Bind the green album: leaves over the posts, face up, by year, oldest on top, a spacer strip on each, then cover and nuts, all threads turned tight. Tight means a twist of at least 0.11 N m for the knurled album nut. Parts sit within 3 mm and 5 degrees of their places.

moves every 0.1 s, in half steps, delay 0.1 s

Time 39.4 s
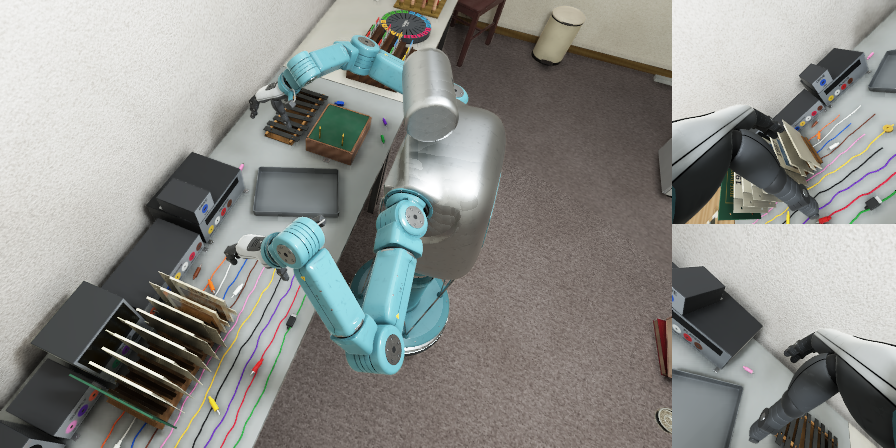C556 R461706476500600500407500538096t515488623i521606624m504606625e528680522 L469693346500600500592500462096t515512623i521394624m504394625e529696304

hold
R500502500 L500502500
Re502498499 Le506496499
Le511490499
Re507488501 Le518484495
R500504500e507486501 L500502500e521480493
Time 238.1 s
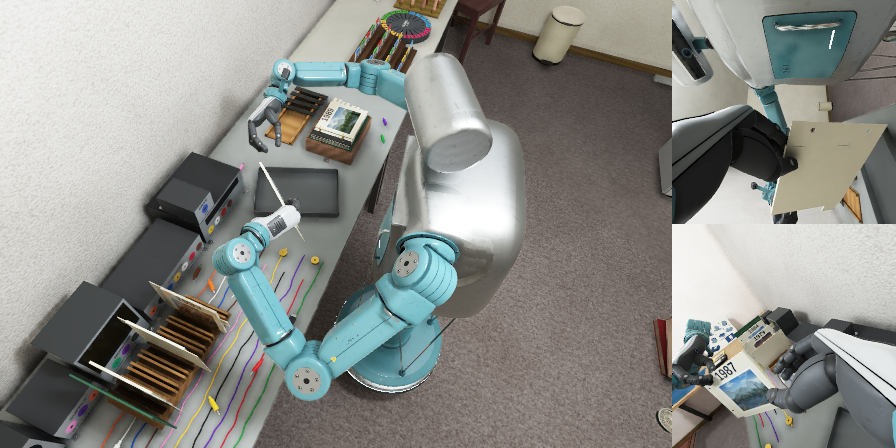C556 R465699443539536415408518465022t515529624i524565626m507566625e538688508 L480700392495556583412536470000t515461624i523446625m506446625e498712298

L511502512
hold
L500500500
hold
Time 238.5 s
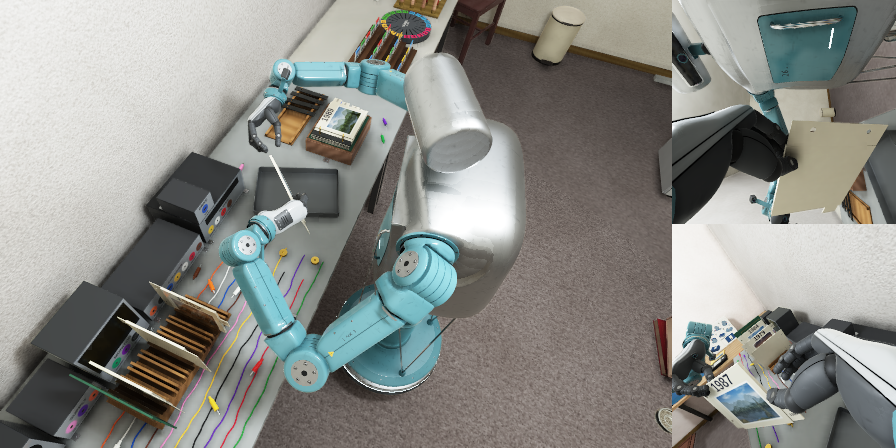C556 R465699443539536415408518465022t515529624i524565626m507566625e538688508 L483700395498554584410536475000t515461624i523446625m506446625e497714301

hold
R500510496497500495500
R501520490494498489500
R501532481490496485500
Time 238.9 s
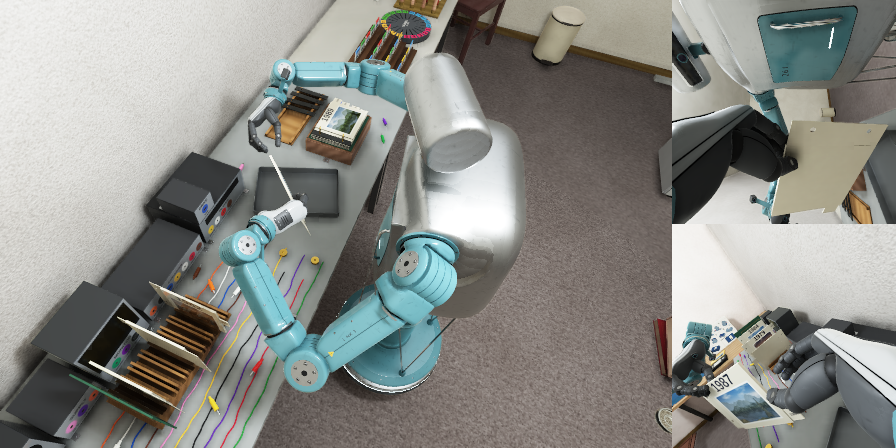C556 R465699442539535415408519465022t515529624i524565626m507566625e538689508 L483700395498554584410536475000t515461624i523446625m506446625e497714301

R503536476489496483500
R511532469492496486500
R516522466496498493500
R518514465 Lt499486494
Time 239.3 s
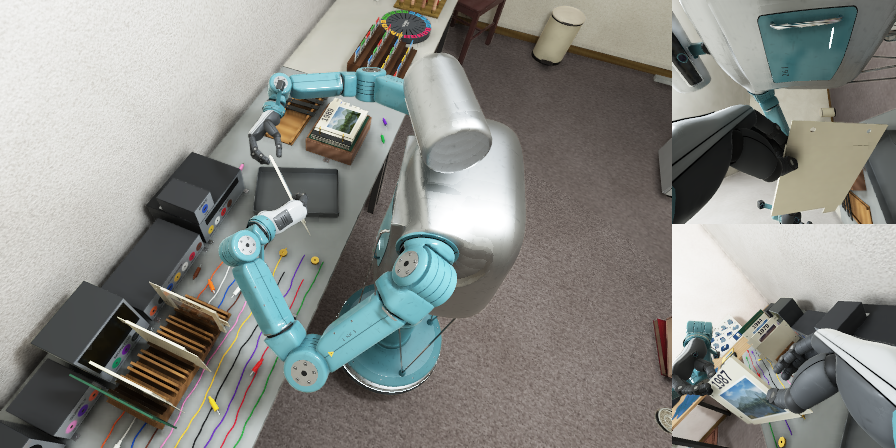C556 R466706437545525414412526461022t515529624i524565626m507566625e536693505 L483700395498554584410536475000t515461624i523446625m506446625e497714301

R517510468
R513506475e504498503
R508504482
R504502491
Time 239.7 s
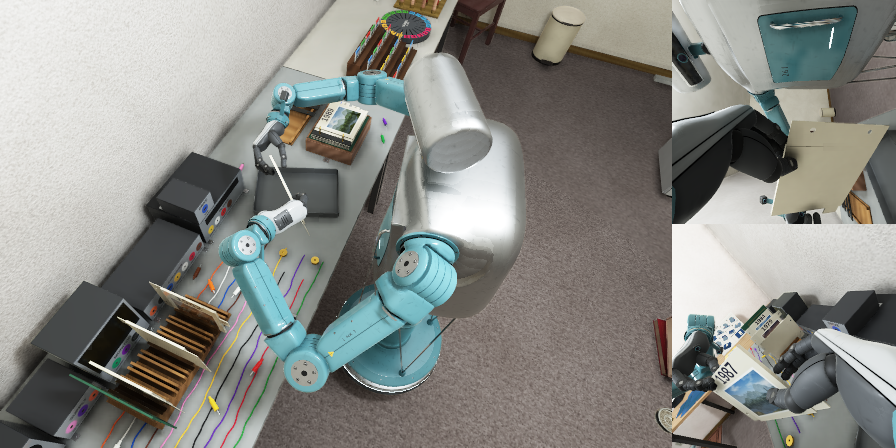C556 R470708431545524414412526461022t515529624i524565626m507566625e538695505 L483700395498554584410536475000t515461623i523446625m506446625e497714301

hold
hold
Rt500502500i500497500m499497500
Rt500504500i500494500m499495500
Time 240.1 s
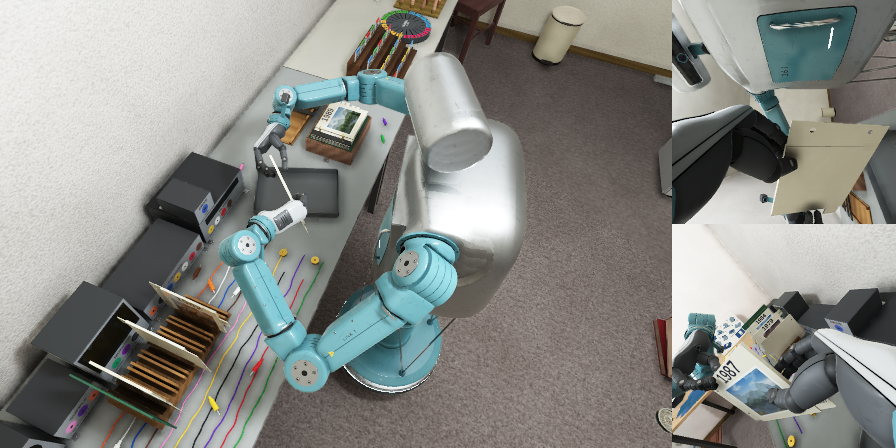C556 R470708429545524414412526461022t515529624i524565626m507566625e538695505 L483700395498554584410536475000t514461623i523446625m506446625e497714301

hold
Rt500504500i500494500m500495500
Rt500503500i500494500m500495500
Rt500503500i500494500m500495500
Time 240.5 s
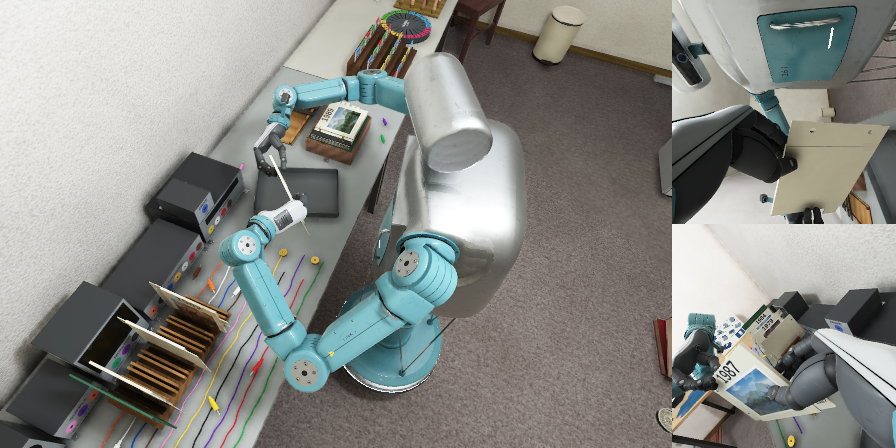C556 R470708430545524414412526461011t515533624i524559626m506560625e538695505 L483700395498554584410536475000t514461623i523446625m506446625e497714301

Rt500503500i500494499m500495500
Rt500503500i500494499m500495500
Rt500504500m500495500
Rt500502499i499499499m500499499
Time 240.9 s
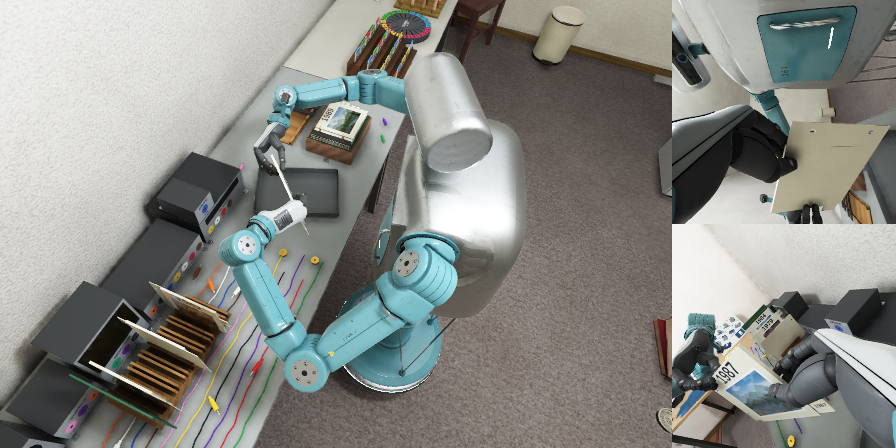C556 R470708430545524414412526461003t515535624i524553626m506554625e538695505 L483700395498554584410536475000t514462623i523446625m506446625e497714301

Rt501509497i499496498m500498498
Rt501515494i498494497m500495496
Rt502516494i498492497m500494496
Ri498491497m499493497
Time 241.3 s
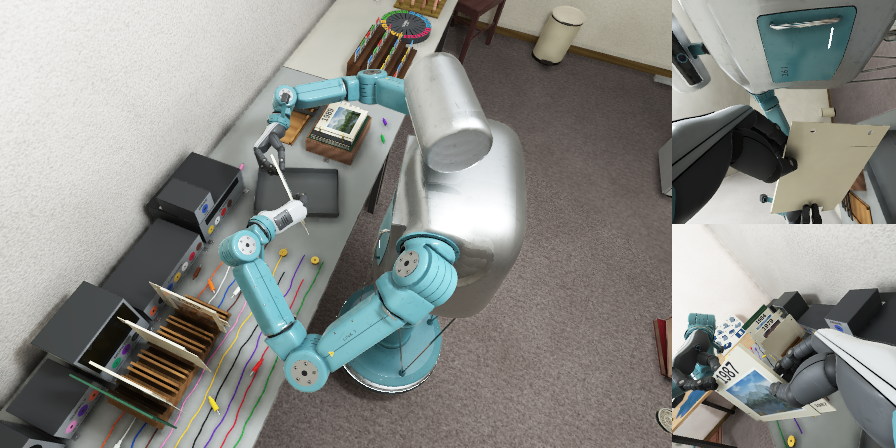C556 R470708429545524414412526461001t515537623i524553625m506553624e538695505 L483700395498554584410536475000t514462623i523446625m506446625e497714301

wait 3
Lt499489496i499505498m500506497
Lt500496499i500502499m500502499
Lt500501500i500499500m500499500
Lt500501500m500499500
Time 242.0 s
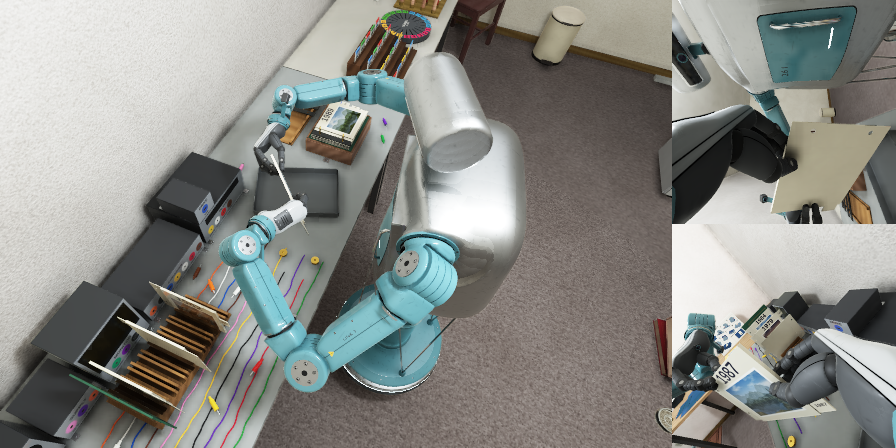C556 R470708430545524414412526461001t515537624i525552625m506553625e538695505 L483700395498554584410536475002t514462624i523446625m506445625e497714301

Lt500502500i500498500m500498500
Lt500502500i500497500m500498500
Lt500506500i500493500m500493500
Lt500506500i500493500m500493499
Li500494500
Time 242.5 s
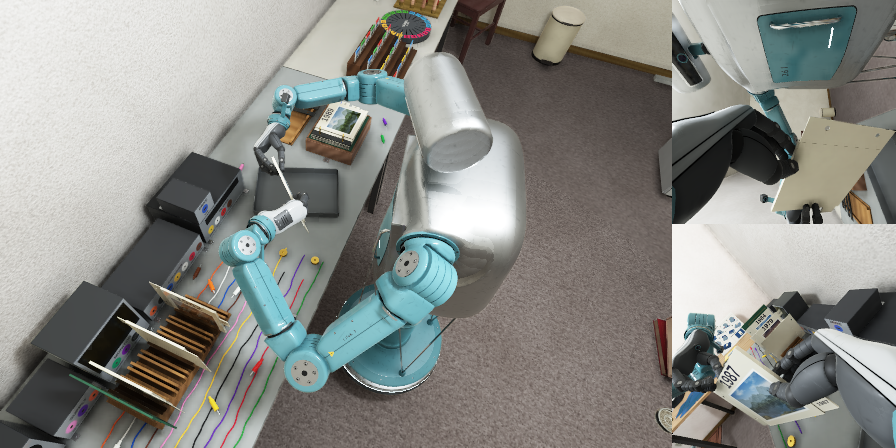C556 R470708430545524414412526461000t515537624i525552625m506553624e538695505 L483700395498554584410536475008t514465624i523442625m506442626e497714301

Lm500497500
Lt501501501
hold
L501500497
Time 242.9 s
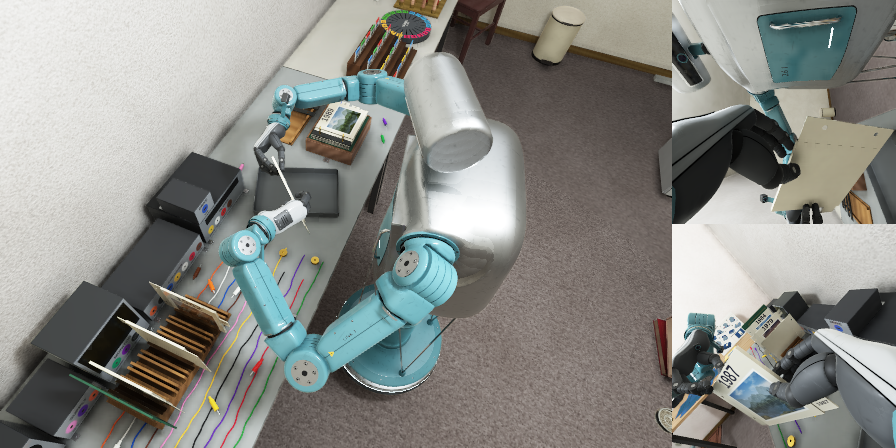C556 R470708430545524414412526461000t515537624i525552625m506553624e538695505 L483700395498554584410536475019t514470624i523436625m506436625e497714301

L501494490m501500500
R501500502499500498500 L501488481
R501502506500502496500i497491496m500495498 L501480468
R501506511500504491500 L499476460t500498500i500501501m500502500
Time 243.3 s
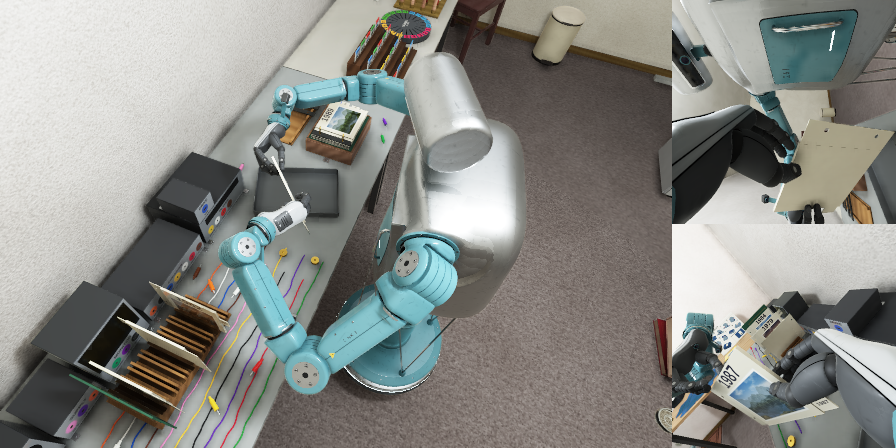C556 R470708430545524414412526461000t515537624i525552625m506553624e538695505 L483699393498554584410536475019t515471625i523436625m507436625e498713300

R504510520500508484500 L495484466500496500500t500496499i500499500m500501500
R505514529501512477500 L487498473497492499500t501491498i500502500m499503499
R507516537501516472500 L477506467496486500500t500498500i500501500m500501500
R508518544501518468500 L466506455493478499500t500501500i500502500
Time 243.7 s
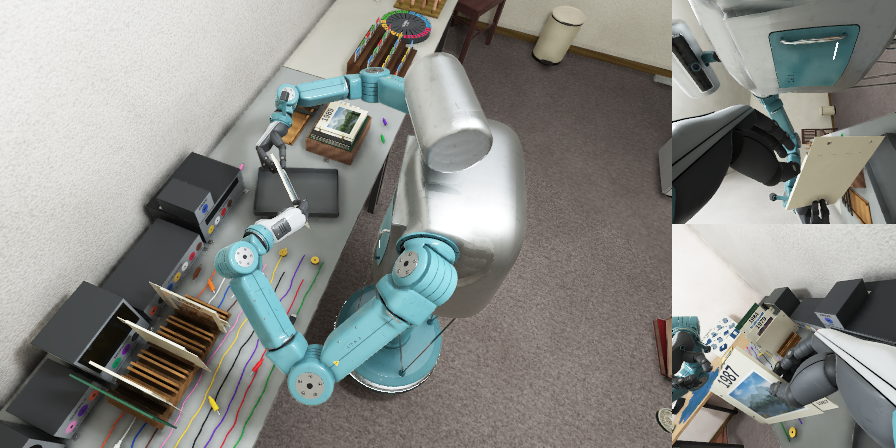C556 R471710434543519412413536466000t515537624i524552625m506553625e541694507 L482696386496554584411536472015t515467624i523436625m507437625e499711294

R510520544502520465500 L459508440488472499500
R510520544502520465500 L451510431488470499500
R509520545502518465500 L449512427488468499500e534470441
R508518544502518465500 L449512430487466500500e533466443
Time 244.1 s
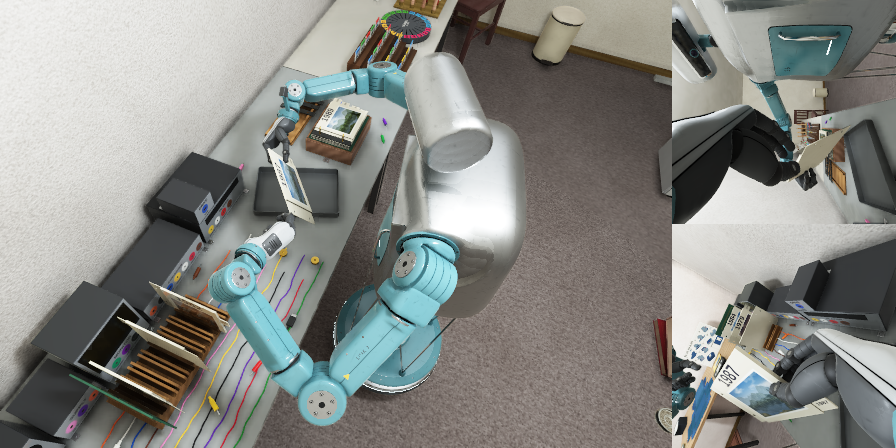C556 R472714443533511406421557478001t515537624i524552625m506553625e547692511 L473698374481560578418534453014t515468624i523438625m507438625e505708284

R508518544502518465500 L449512430487466500500e532466451
R510520544502518465500 L449510430488468499500
R509518545502520465500 L448512428488468499500
R509518545502520465500 L449512430488468499500
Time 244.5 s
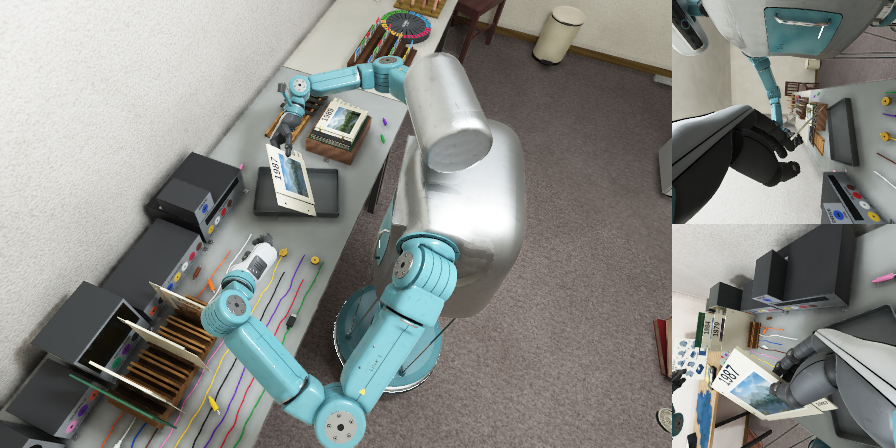C556 R474718452522504403436576489001t515537624i524552625m506553625e551689514 L461700358463566565432529432015t515468624i523438625m507438625e512701273

R510518544502518465500 L455510438488470499500
R510518544502518465500 L461508448488474499500
R509518543502518465500 L471506463493482499500
R508518544502520465500e508484507 L480504476496488500500
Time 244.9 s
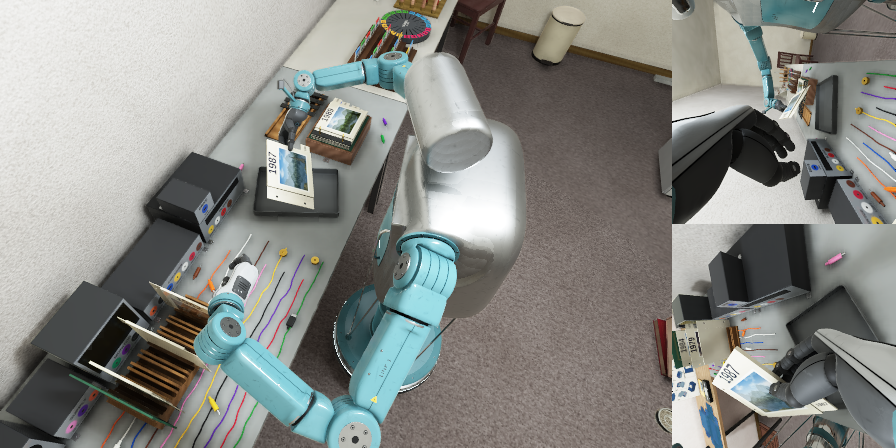C556 R475722462509501400457590498001t515537624i524552625m506553625e554687516 L451703344451571550449523417015t515468624i523438625m507438625e516695268

R508518544502520465500e506484506 L492502489
R509516543500518466500
R510516540501516468500
R508514536503516471500 L500500500
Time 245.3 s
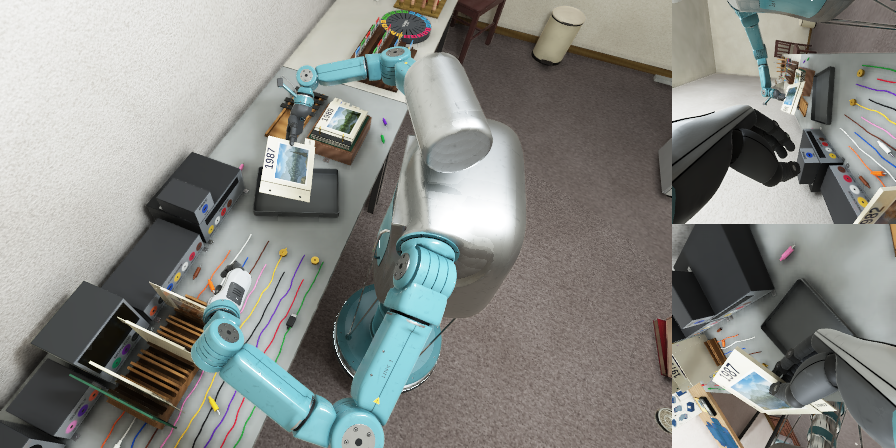C556 R477725471494502400482598503001t515537624i524552625m506553625e556684517 L448703341448572546453521414015t515468624i523438625m507438625e517694267

R506510528501512477500
R503508519500508484500
R502504508
hold
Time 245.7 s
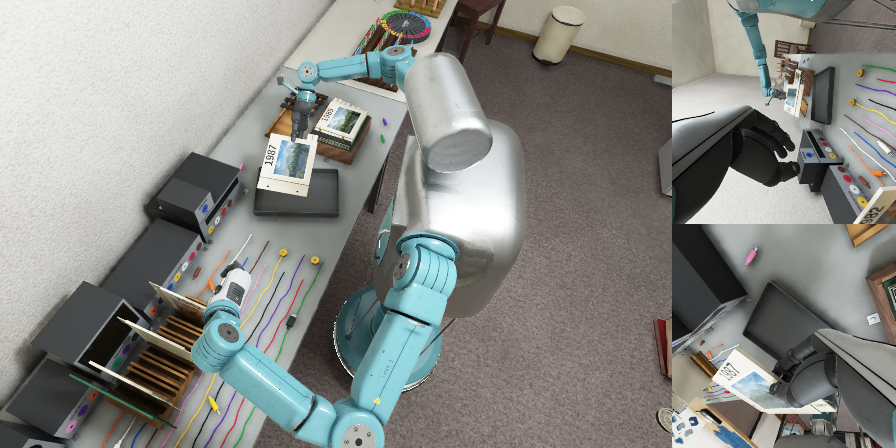C556 R478728477486504401500600504001t515537624i524551625m506553625e556683517 L448703341448572546453521414015t515468624i523438625m507438625e517694267

R500500500500500500500
hold
B500499500
B500493496
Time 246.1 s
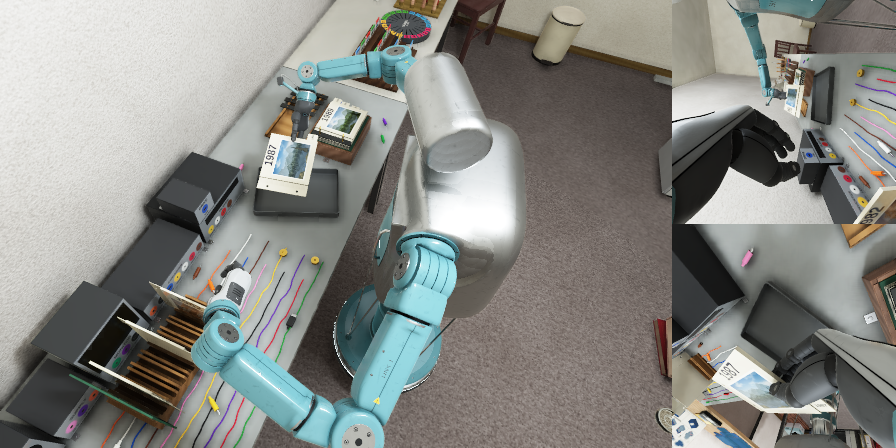C556 R478728478485505401501600505001t515537624i524551625m506553625e556683517 L448703341448572546453521414015t515468624i523438625m507438625e517694267

B499481489
B498468482
B497456475
B497447470
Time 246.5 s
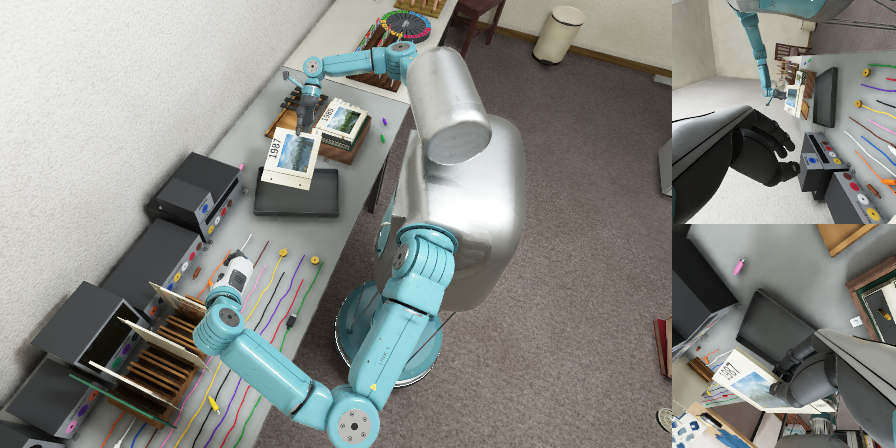C556 R483728488482505402501600505001t515537624i524551625m506553625e562683525 L449704352450572548451522416015t515468624i523438625m507438625e516694276

B497442467
R501500502 B496440466
B496440466
B496444468
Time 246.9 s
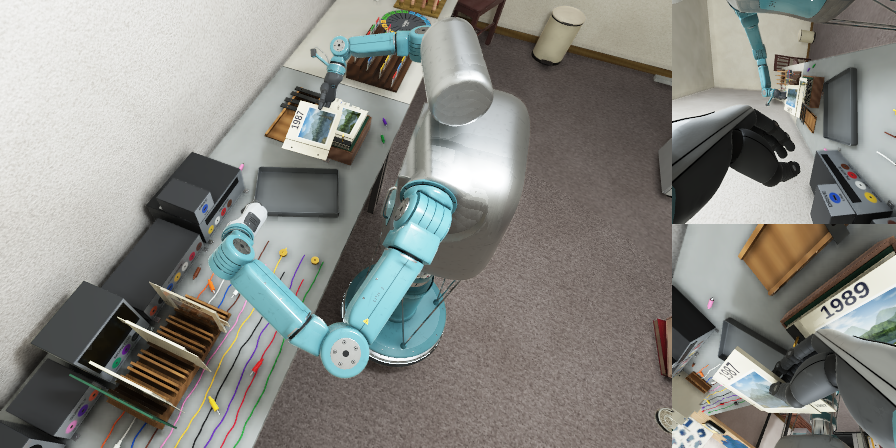C556 R501728521472505404501600505001t515537624i524551625m506553625e584683550 L454704389455572552443521421015t515468624i523438625m507438625e513694307

B497451472
B498460477
B498471484
B499485491
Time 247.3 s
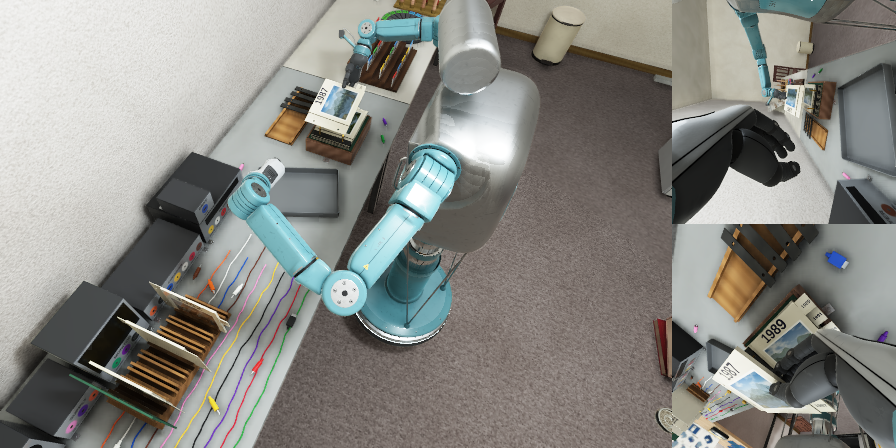C556 R521728549464505407502600504001t515537624i524551625m506553625e606683571 L462703422460572556436521426015t515468624i523438625m507438625e513694334

hold
hold
hold
hold
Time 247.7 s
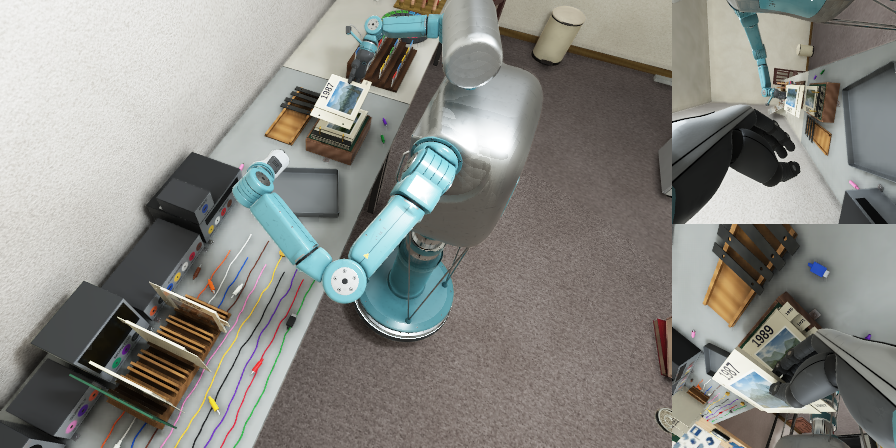C556 R524728553463505407502600504001t515537624i524551625m506553625e610683574 L463704427461572557435521427015t515468624i523438625m507438625e514694339

hold
hold
hold
R500506500
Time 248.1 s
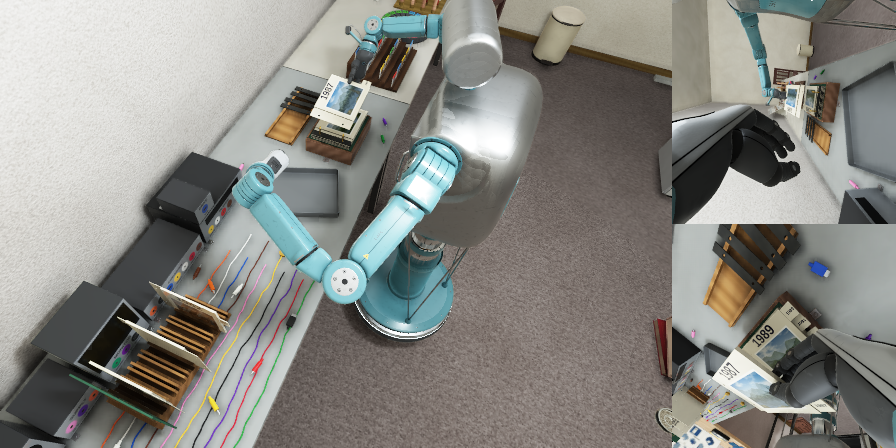C556 R524728553463505407502600504001t515537624i524551625m506553625e610683574 L463703427461572557435521427015t515468624i523438625m507438625e513694339

R503512501499500498500
R503522501500500496500
R503530501499502494500
R505534502498502492500
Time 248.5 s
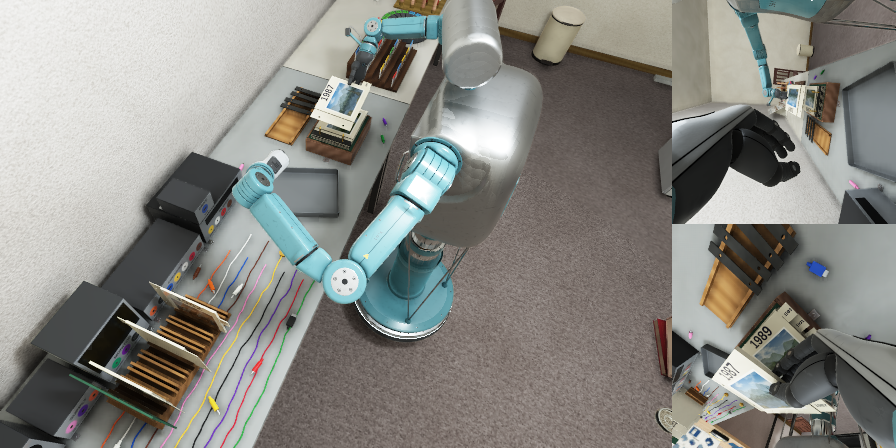C556 R524731553463505407503600504001t515537624i524551625m506553625e609684573 L463703427461572557435521427015t515468624i523438625m507438625e514694339

R504532503
R503524501498500496500
R503516501
R503508501499500498500
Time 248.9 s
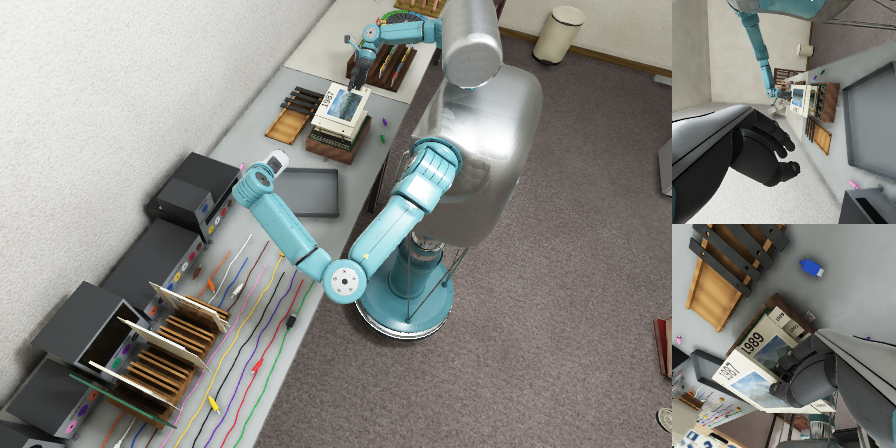C556 R525737554462506408507600503001t515536624i524551625m506553625e607687573 L463703427461572557435521427015t515468624i523438625m507438625e514694339

R500502500
hold
hold
R498502501
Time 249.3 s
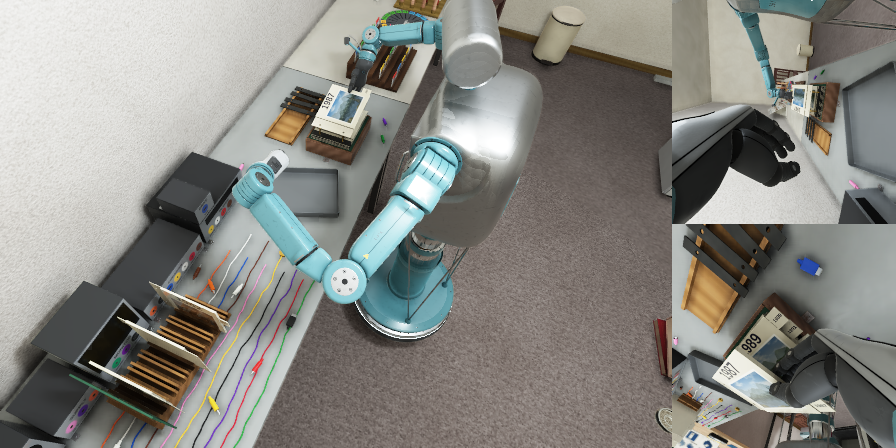C556 R525738554462506408508600503001t515536624i524551625m506553625e607687573 L463703427461572557435521427015t515468624i523438625m507438625e514694339

R499504503
R501508502
R500510500
R499510498
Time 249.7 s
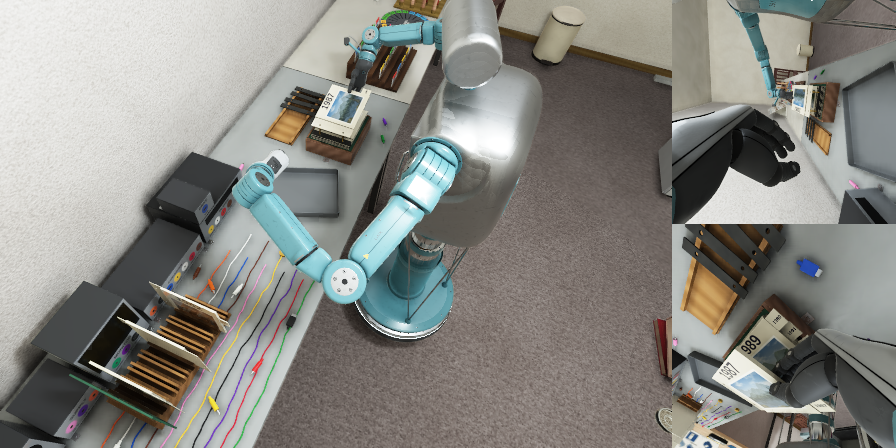C556 R525739554462506408508600503001t515536624i524551625m506553625e607687572 L463703427461572557435521427015t515468624i523438625m507438625e514694339

R500510500
R500512500499498498500
R500512500499496498500
R500510500500502500500
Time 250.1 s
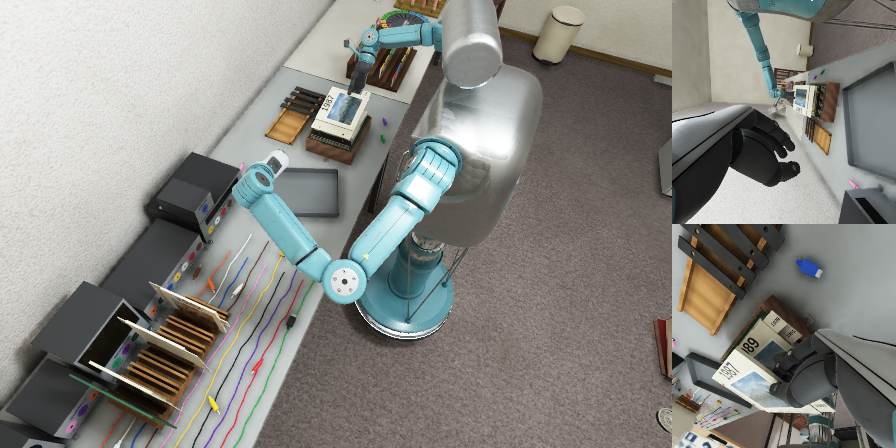C556 R525741554463506407508600503001t515536624i524551625m506553625e605689572 L464703427461572557435521427015t515468624i523438625m507438625e514694339

R502508499501508502500
R502506499501504502500
R500506500500496500500
R498508501
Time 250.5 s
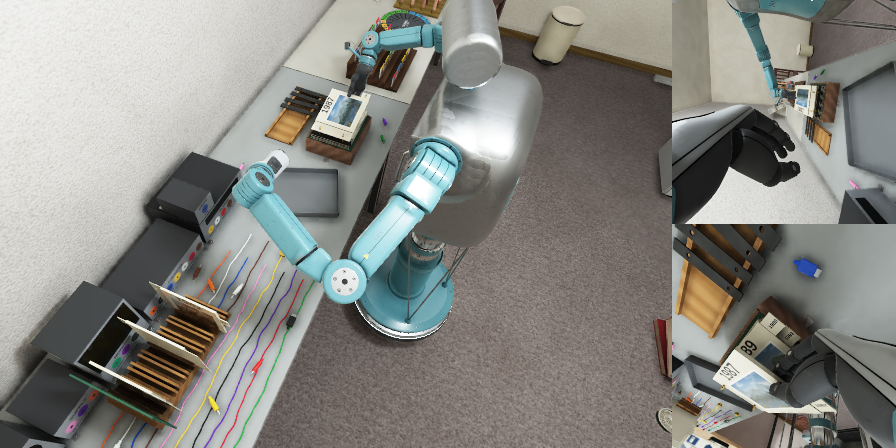C556 R525743554461506408508600503001t515536624i524551625m506553625e606689572 L464703427461572557435521427015t515468624i523438625m507438625e514694339

R498506501500500500500
hold
hold
hold
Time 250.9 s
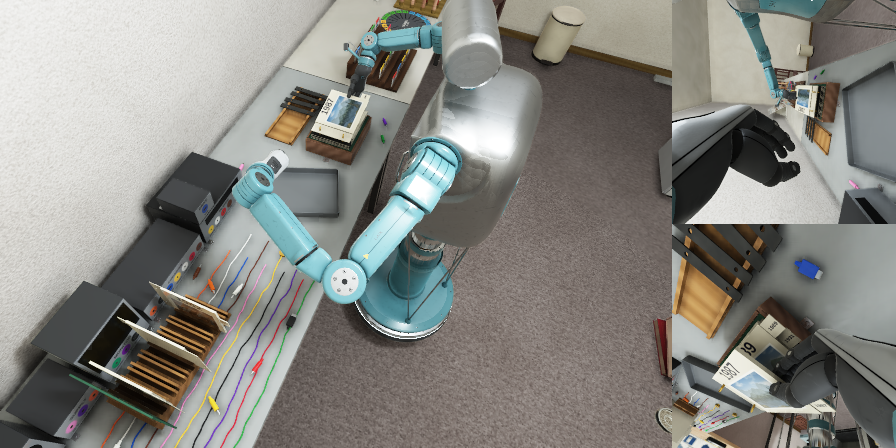C556 R525745554462506408508600503001t515536624i524551625m506553625e605690571 L464703427461572557435521427015t515468624i523438625m507438625e513694339

R500502500505500497500
R502502499514500492500
R500504500524500489500
R499504498532500487500t503516494i497491496
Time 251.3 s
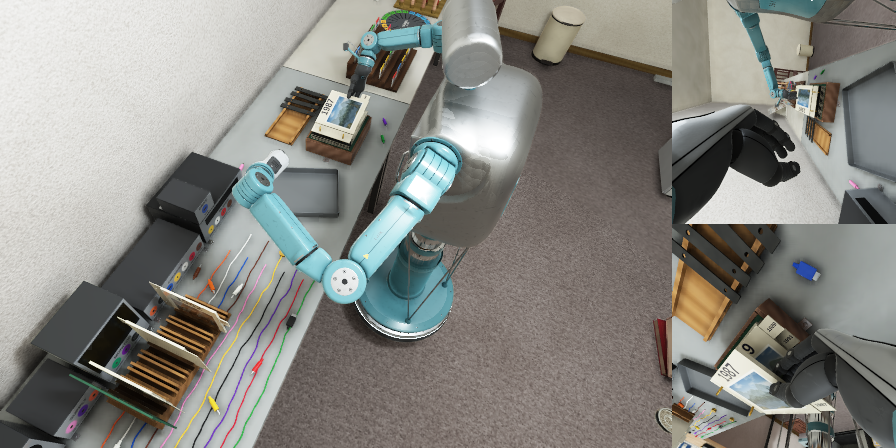C556 R525745554462511408511599508001t515537624i524551625m506553625e605689572 L463703427461572557435521427015t515468624i523438625m507438625e514694339

R499504498534500486500
R499506498534500486500
R499506498534500486500e491474505
R499506498534500486500
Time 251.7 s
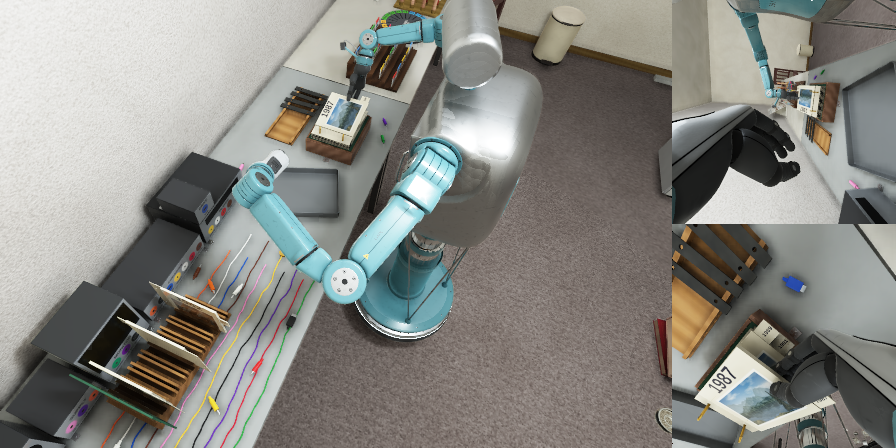C556 R525747554465536414520593531000t515537623i523552625m506554625e606684573 L463703427461572557435521427015t515468624i523438625m507438625e514694339

R499504498528500489500
R499504498520500491500t503510497i498492497m500495497
R499502498512500496500t501503499i499497499m500498499
Rt500499500i500500499m500500499
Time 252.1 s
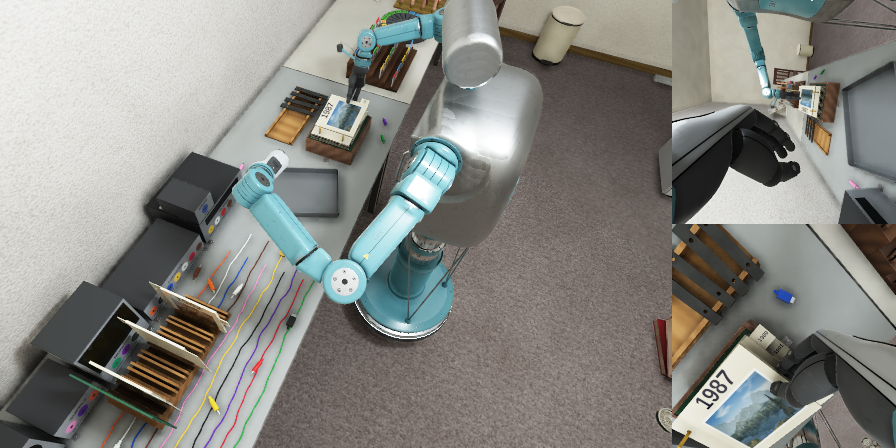C556 R525749554468556423528583549001t515538623i524553626m506555626e604680574 L463703427461572557435521427015t515468624i523438625m507438625e514694339

Rt500498500i500500499m500500499
Rt500497500i500501499m500501499
Rt500497500i500501500m500502500
Rt500497500i500503500m499503500
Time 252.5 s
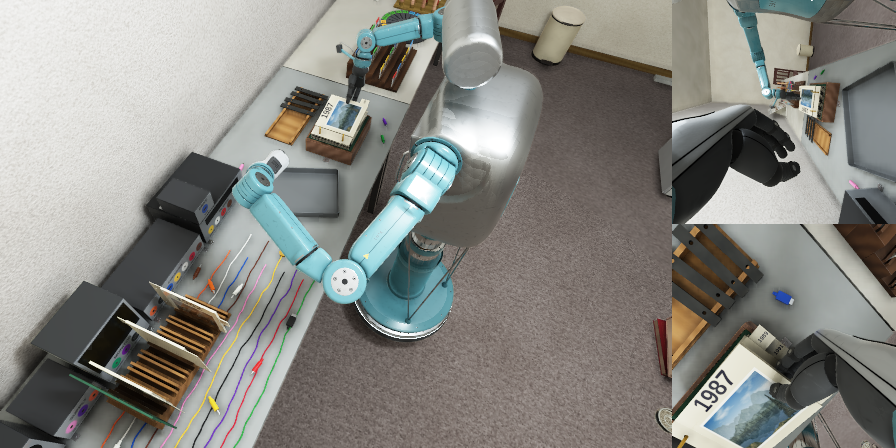C556 R525749554468557424528582550006t515535623i524556625m506557625e604680574 L463703427461572557435521427015t515468624i523438625m507438625e514694339

Rt500497500i499503500
R501500502t500499500
R503500505t500502500
R506500511i500499500
R508500519
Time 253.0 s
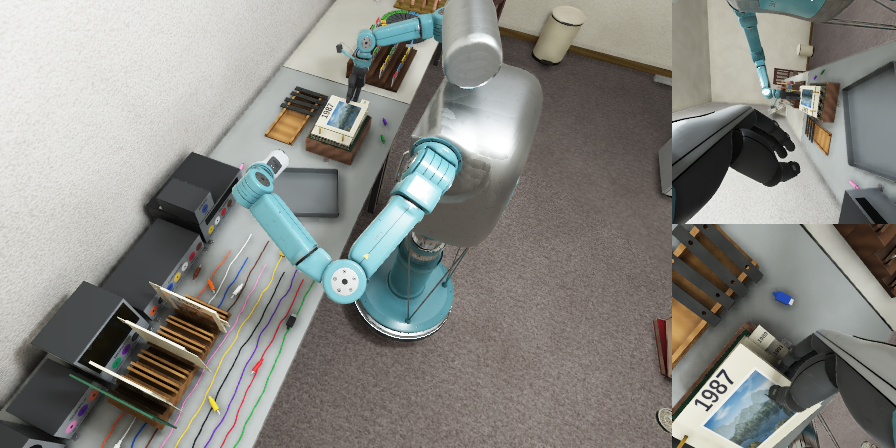C556 R525749554468557424528582550011t515533623i523559625m506560626e604680574 L463703427461572557435521427015t515468624i523438625m507438625e514694339

R511500524
R512500526
R510500527
R510500527t500499501i500503500m501502500
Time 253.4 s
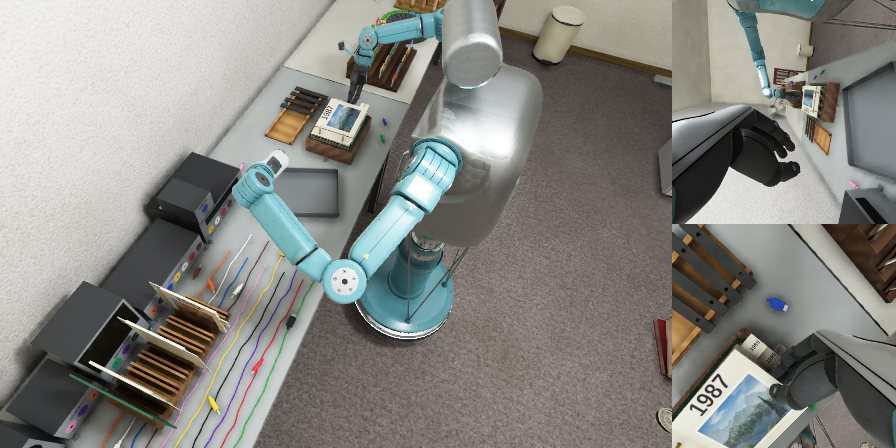C556 R527749559468557424528582550008t515535623i523558625m506560626e606680574 L463703427461572557435521427015t515468624i523438625m507438625e514694339

R510498527t500498501
R510496522i501503500m501501500
R507492517
R503488510
